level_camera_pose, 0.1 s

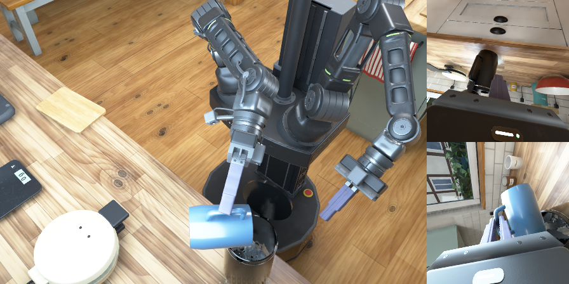R 27 648 378, -26 45 -85, 2 89 46, 11. L 274 812 455, -61 64 -46, 60 0 -80, 0. Camera 1900, 0 77 64, 100 0 0
R507662345474545415502589546011 L568703364439564454560500420000

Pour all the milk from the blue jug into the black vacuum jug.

R510661345471542414493589545000
